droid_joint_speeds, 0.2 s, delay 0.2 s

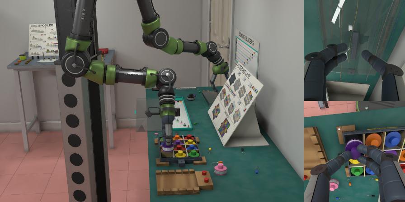R joints -18 -22 104 -40 -85 -83, 320 -220 85, 0 0 -100, -27 96 0, 9, tips 0 -13 145, 12 14 146, -12 12 146. L joints 45 11 69 24 -46 141, 456 552 73, 0 0 -100, 95 31 0, 28, tips 0 23 146, 12 -22 147, -12 -22 147. Torso joints 814. Base. Camera 611 -1600 721, -23 92 -32, 97 24 -3

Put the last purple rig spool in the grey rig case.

[0.04, 0.00, -0.03, 0.03, 0.05, -0.02, 1.00, 0.000, 0.000, 0.000, 0.000, 0.000, 0.000, 0.000, 0.000, 0.000, 0.00, -0.01, 0.01, 0.00, 0.00, 0.00, 0.78, 0.000, 0.000, 0.000, 0.000, 0.000, 0.000, 0.000, 0.000, 0.000, 0.000, 0.000, 0.000, 0.00]
